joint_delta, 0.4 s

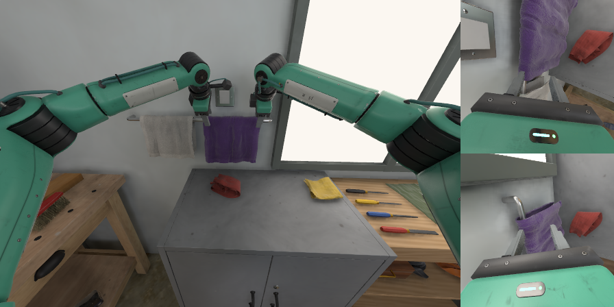R joints 112 15 -86 67 -100 83 139, 773 -38 1227, 57 6 -82, -82 -5 -58, 55. L joints 117 29 -92 78 83 -82 -39, 757 167 1231, 58 0 -81, -81 -4 -58, 53. Torso joints 579. Base. Head 6 28. Camera 147 10 1398, 88 9 -47, 11 -99 0

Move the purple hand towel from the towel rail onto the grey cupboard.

R506442500371504501433500 L496462505397498495438503 B500500500 E500500
